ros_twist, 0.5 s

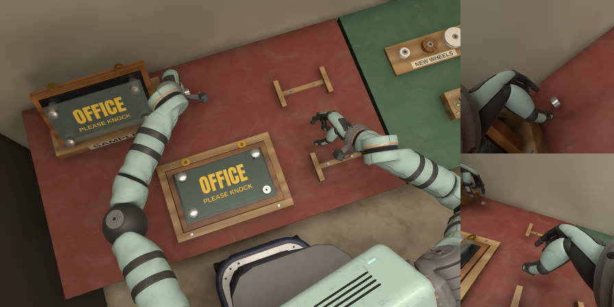R 455 -185 94, 10 48 -87, 98 -21 0, 27, tips 12 12 105, 13 66 105, 6 37 62. L 693 111 59, 1 -17 -98, -100 -3 0, 33, tips 13 -8 104, 13 -71 105, 5 -36 62. Base. Camera 235 139 1163, 21 -9 -97, -32 -95 2

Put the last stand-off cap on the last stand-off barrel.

right_twist: {linear: {x: 0.000, y: 0.000, z: 0.000}, angular: {x: 0.00, y: 0.00, z: 0.00}}
right_gripper: {position: 0.027}
right_thumb: {thumb_x: 0.000, thumb_y: 0.000, thumb_z: 0.000}
right_index: {index_x: 0.000, index_y: 0.000, index_z: 0.000}
right_middle: {middle_x: 0.000, middle_y: 0.000, middle_z: 0.000}
left_twist: {linear: {x: 0.004, y: -0.030, z: -0.059}, angular: {x: 0.00, y: 0.00, z: 0.00}}
left_gripper: {position: 0.024}
left_thumb: {thumb_x: 0.001, thumb_y: -0.011, thumb_z: 0.000}
left_index: {index_x: 0.000, index_y: 0.011, index_z: 0.000}
left_middle: {middle_x: 0.000, middle_y: 0.000, middle_z: 0.000}
cmd_vel: {linear: {x: 0.000, y: 0.000}, angular: {z: 0.000}}
